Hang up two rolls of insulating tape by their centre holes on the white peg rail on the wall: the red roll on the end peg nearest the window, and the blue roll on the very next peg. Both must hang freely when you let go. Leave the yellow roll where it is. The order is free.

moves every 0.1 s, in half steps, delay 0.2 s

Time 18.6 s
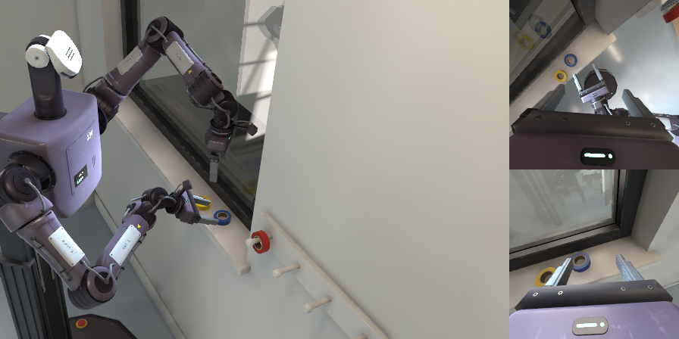C535 R495762556580550533536505407082e424740452 L497707542500600500481500402110e446630600

R497520528490498515500
R499510512
R498502502500500502500
hold
hold
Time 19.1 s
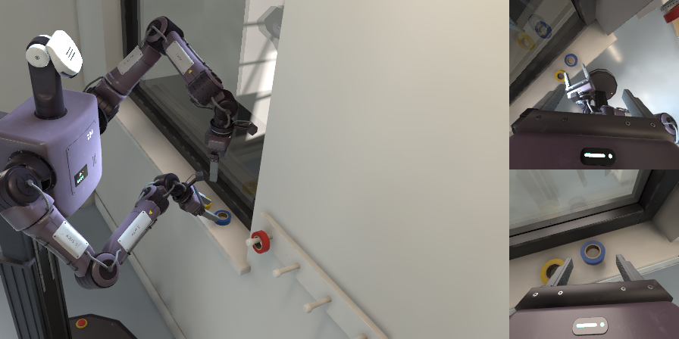C535 R495770567570566527536500407082e422745469 L497707543500600500481500402110e446630600

hold
R509512507500498500500
R521526512
R529534513
R533534515
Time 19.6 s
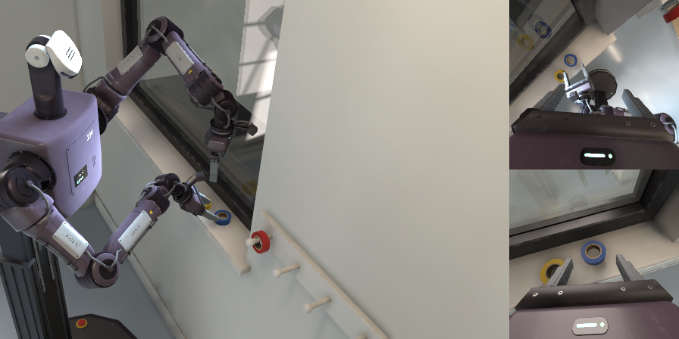C535 R496771568569567528537500407082e422745470 L497707542500600500481500402110e446630600

R531530513
R521520508500498498469
R510510503
R502504500500500500500
hold
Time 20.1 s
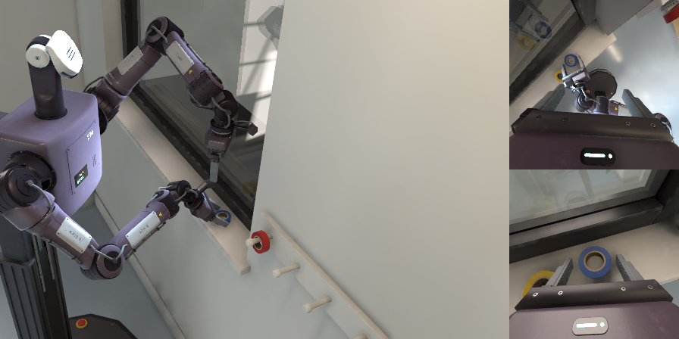C535 R504779572569567528537500407082e423744476 L497707543500600500481500402110e446630600

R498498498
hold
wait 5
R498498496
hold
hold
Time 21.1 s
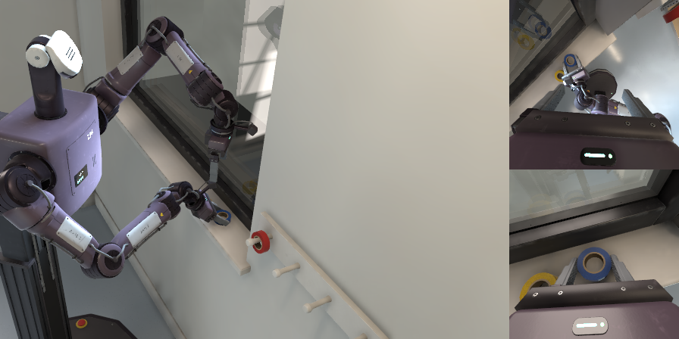C535 R505780572569567528537500407061e423744477 L497707543500600500481500402110e446630600

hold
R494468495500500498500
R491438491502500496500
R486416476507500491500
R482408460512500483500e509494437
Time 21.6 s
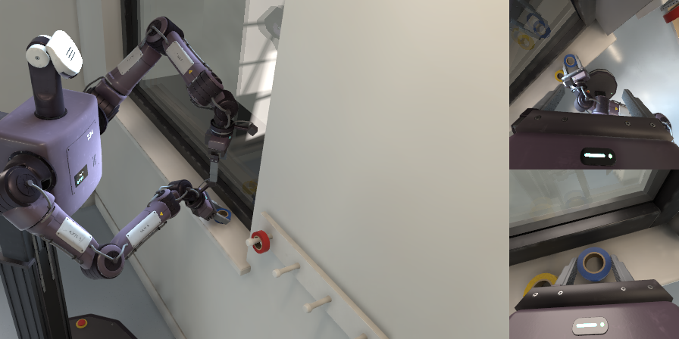C535 R505776572570566528537500407061e424744476 L497707543500600500481500402110e446630600

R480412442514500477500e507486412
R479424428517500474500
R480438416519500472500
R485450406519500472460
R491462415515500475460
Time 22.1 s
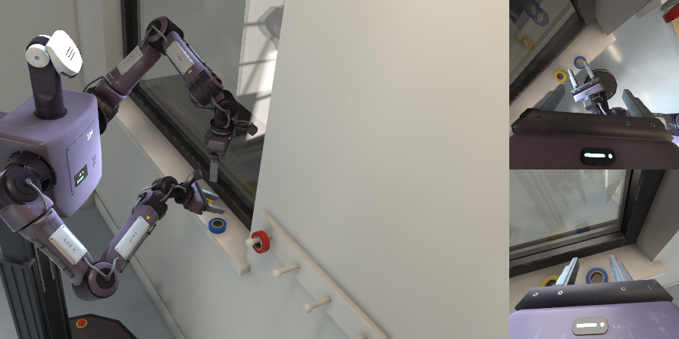C535 R500754557580548535538505408051e424741457 L497707542500600500481500402110e446630600

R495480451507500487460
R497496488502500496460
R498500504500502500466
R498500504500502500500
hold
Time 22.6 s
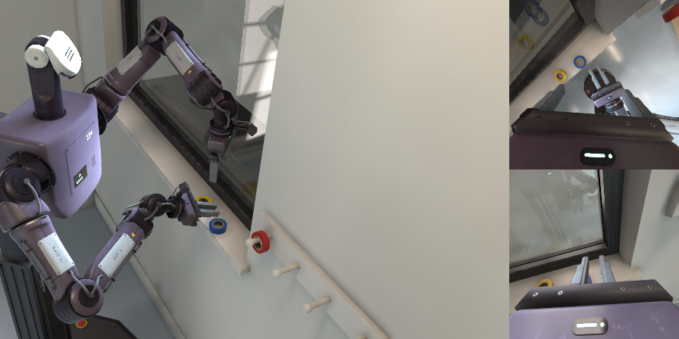C535 R498748543586534539539508408012e420736438 L496707542500600500481500402110e446630600

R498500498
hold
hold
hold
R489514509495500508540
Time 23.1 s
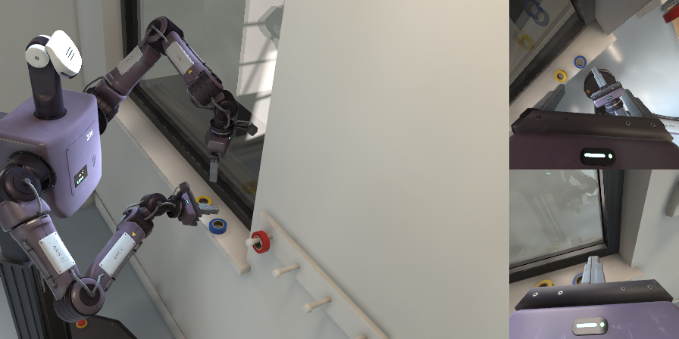C535 R499748543586534539538508408000e420736439 L497707542500600500481500402110e446630600

R482532518490500515540
R475544526488500519540
R471552529484500522540
R471556531483500524540
R475556530483500524540
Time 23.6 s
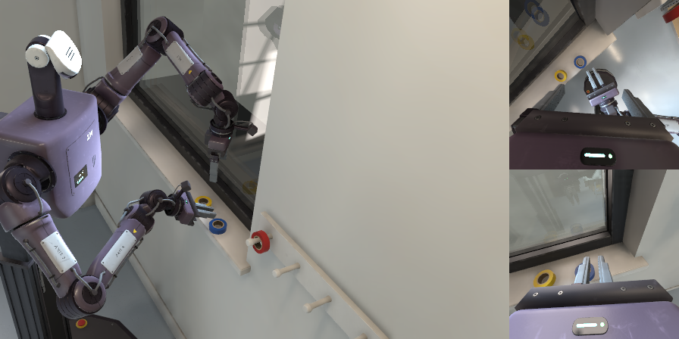C535 R495755547581546536538505408022e420739442 L497707542500600500481500402110e446630600

R481550526486500523538
R488540521488500519500
R495526512493500511500
R497512506
R498504500500500502500
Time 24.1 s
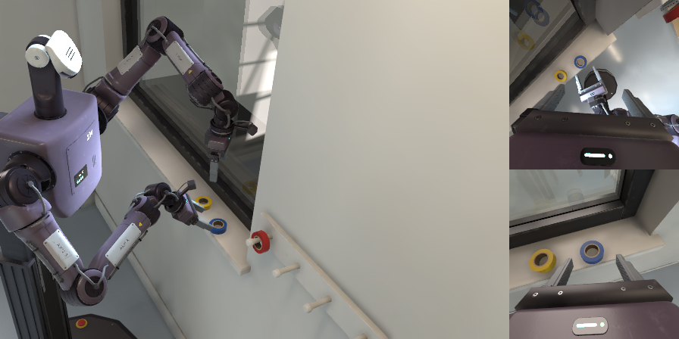C535 R491769555570566528537500407081e417747456 L497707543500600500481500402110e446630600

hold
hold
hold
R511510507
R524522517500500498500
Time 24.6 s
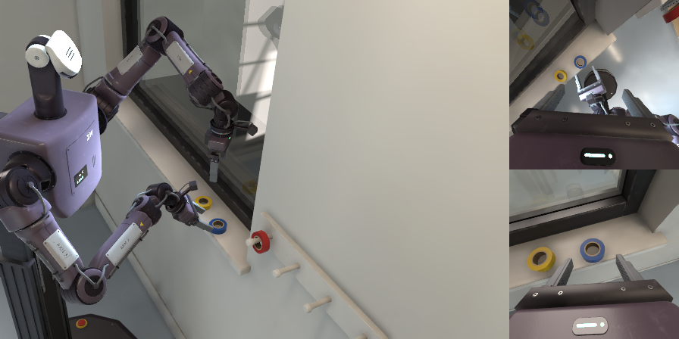C535 R491770555569567528537500407081e416748458 L497707542500600500481500402110e446630600

R534530520
R538534518
R533530513
R523522510500500500470
R512512505
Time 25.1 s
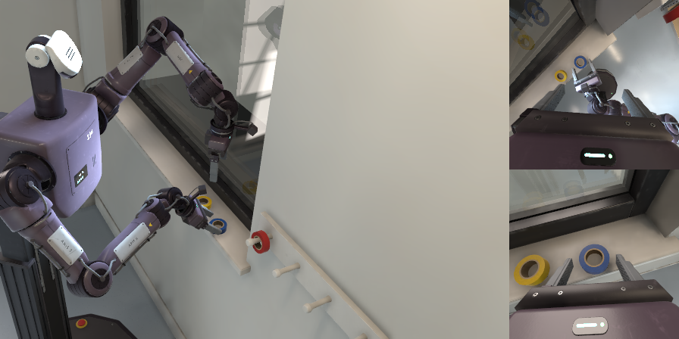C535 R499778559569567528537500407081e419747463 L497707543500600500481500402110e446630600

R502504498
R498500498
hold
hold
hold
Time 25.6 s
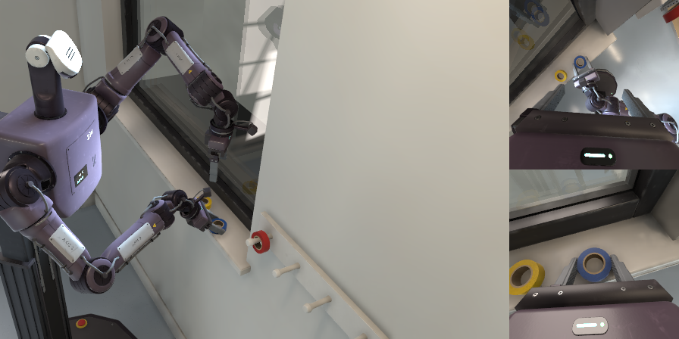C535 R502780561569567527537500407061e419747466 L497707542500600500481500402110e446630600

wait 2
R496470496500500498500
R495438491503500494500
R492414479509502489500e507490469
R490406463516504484500
R490408445520504478500
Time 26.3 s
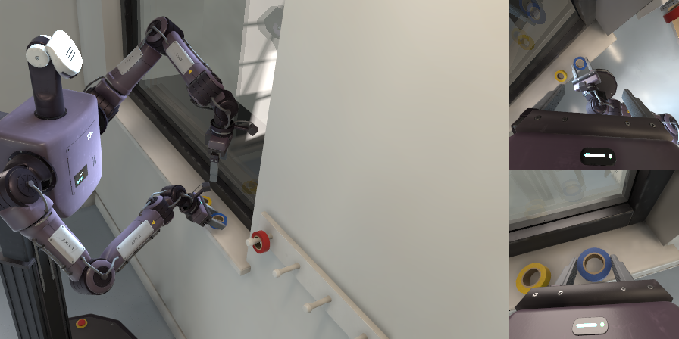C535 R501772560571564529537500407061e420746465 L497707543500600500481500402110e446630600

R489422431523506474500
R492434417523506472500
R497446407523506472500
R500456401523506472500e455472405
R504462398523506472500e449470412
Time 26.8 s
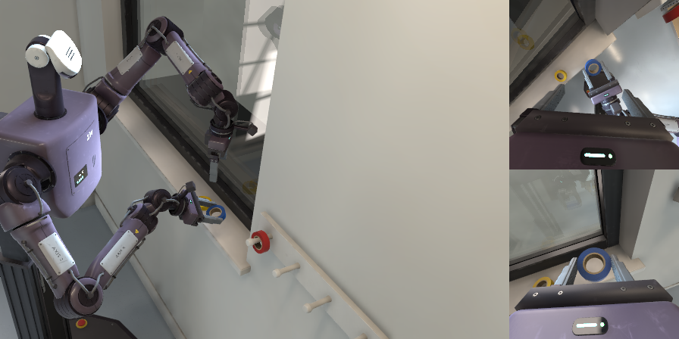C535 R499750541584541535534511407061e418741443 L497707542500600500481500402110e446630600

R509468396523504472500
R513470397525504472500
R515472395525506472500
R519474395523506472500e458472458
R523474398523506472500e469474467
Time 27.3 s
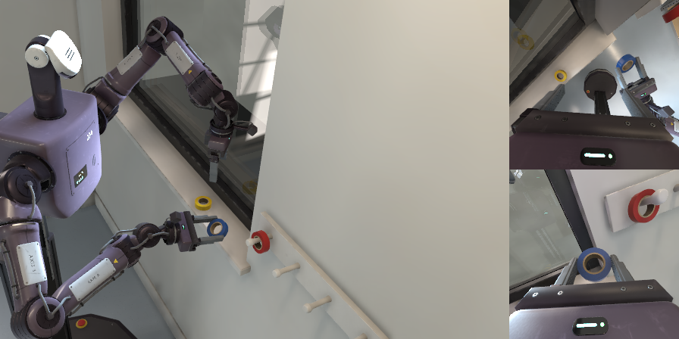C535 R502741513592510537534524409061e403733421 L496707542500600500481500402110e446630600

R526472398523506472500
R528474398523506472500
R532474403523504472500
R538470403523504472500
R542468406525506472500
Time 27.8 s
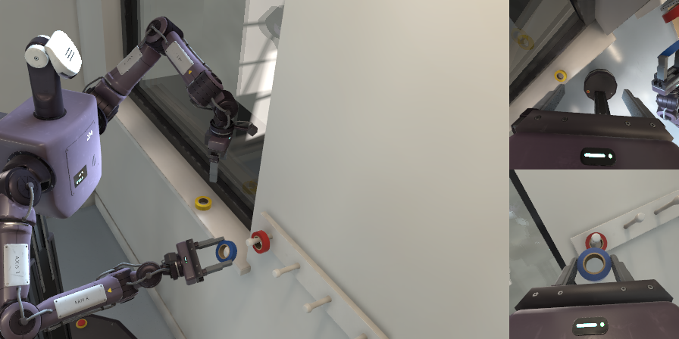C535 R509734484593478531537534414061e393728413 L497707542500600500481500402110e446630600

R547468410525506474500e529522527
R551466417523506474500e541524534
R549464433521506476500
R541470450516504482500
R525480470511504489500
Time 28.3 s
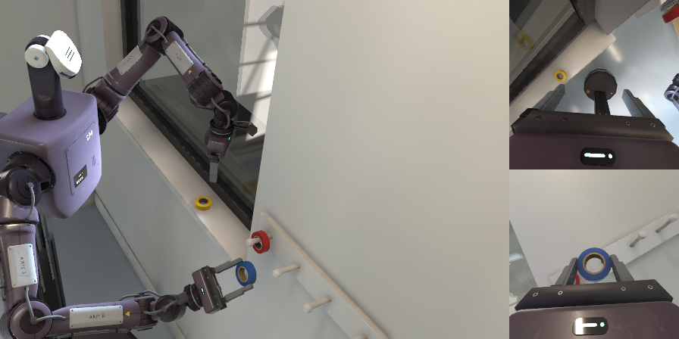C535 R522726459584449519543543421061e398732418 L497707542500600500481500402110e446630600

R511488487507502495500
hold
R498496500
R498498502
hold
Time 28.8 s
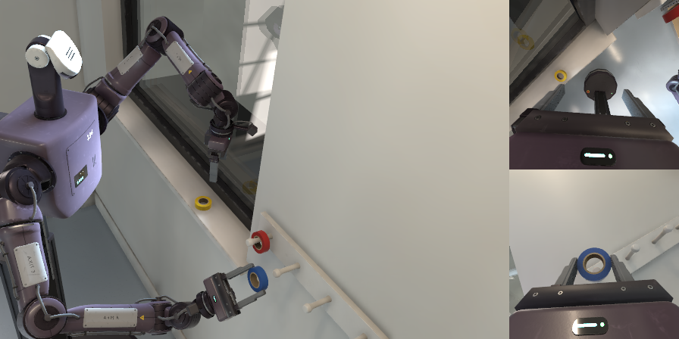C535 R528722453580442513545545423061e403735424 L496707542500600500481500402110e446630600

hold
hold
R498498504
R497498506
hold
hold
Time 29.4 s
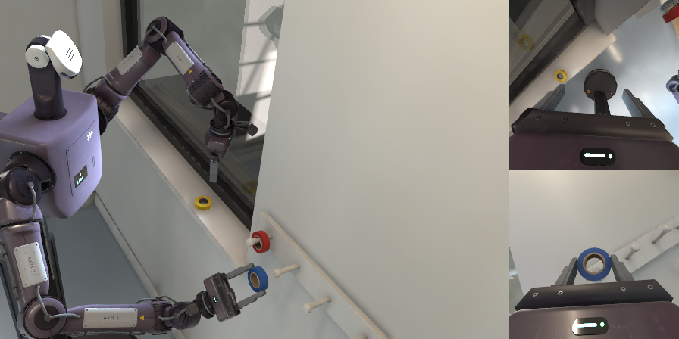C535 R528722453580442513545545423061e404735424 L497707542500600500481500402110e446630600

hold
R513498511
R528500519
R540504526
R545506531
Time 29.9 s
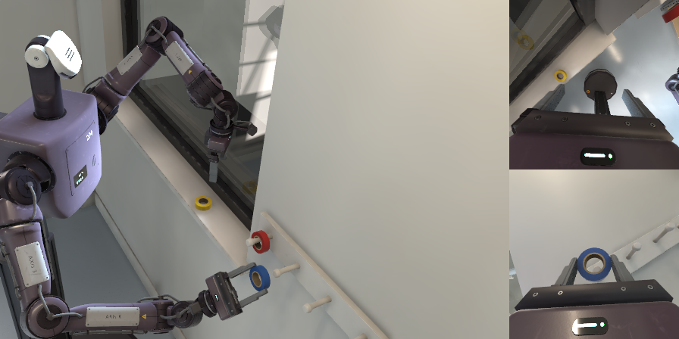C535 R530722454580442513545545423061e405736425 L496707542500600500481500402110e446630600

R543504533
R539506530
R535508528
R530510523
R524512519
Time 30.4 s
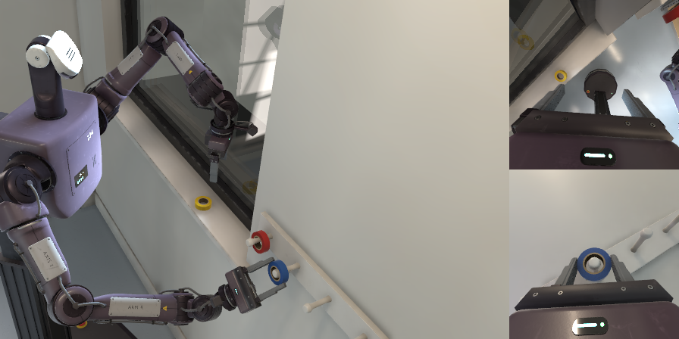C535 R543724462580442513545545423061e415738436 L497707542500600500481500402110e446630600

R517514514500500500524
R507508509
R500502502
hold
hold
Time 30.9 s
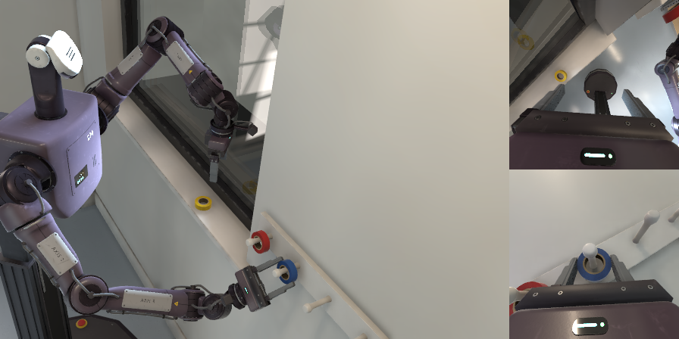C535 R548728466580442513545545423068e421739445 L497707542500600500481500402110e446630600

hold
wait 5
R496496500
hold
R496498500
R496498500
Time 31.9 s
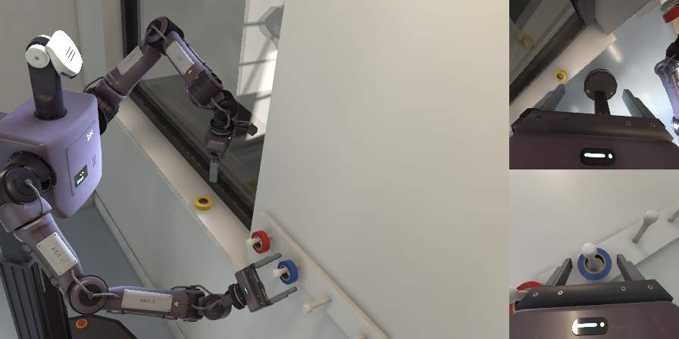C535 R548728466580442513545545423085e421739445 L497707542500600500481500402110e446630600

hold
R492496497
R477494488
R458492474e474498459
R440490462e460494442
R430488455
R426488452
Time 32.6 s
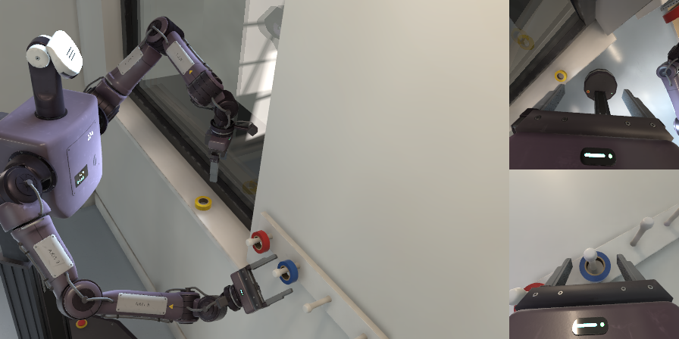C535 R544727463580442513545545423085e418739439 L497707542500600500481500402110e446630600

R428486454
R434488459
R443490468
R468494483
hold
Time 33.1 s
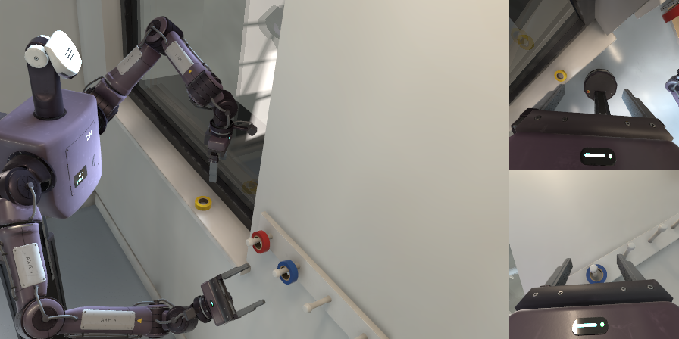C535 R525724450581442513545545423085e401736422 L496707542500600500481500402110e446630600

R498496502
hold
hold
hold
hold
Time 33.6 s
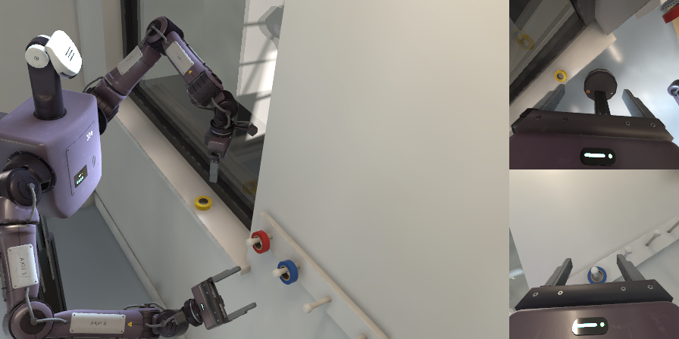C535 R521724448580442513545545423085e397734420 L497707542500600500481500402110e446630600

R498498502
hold
hold
hold
hold
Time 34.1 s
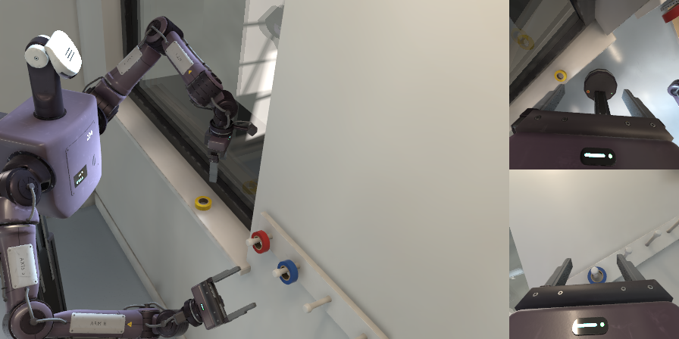C535 R521724448580442513545545423085e397735420 L496707542500600500481500402110e446630600

hold
hold
hold
hold
hold
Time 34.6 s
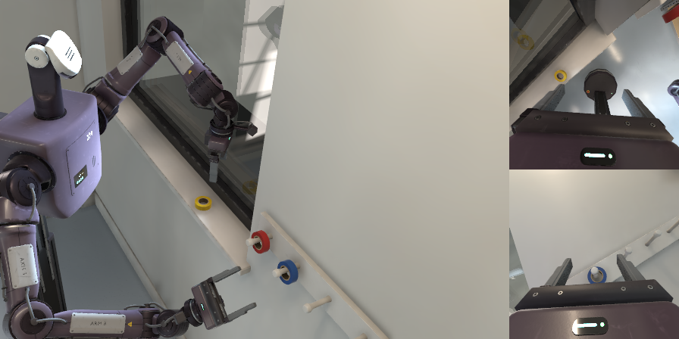C535 R521724448580442513545545423085e397735420 L497707542500600500481500402110e446630600

done
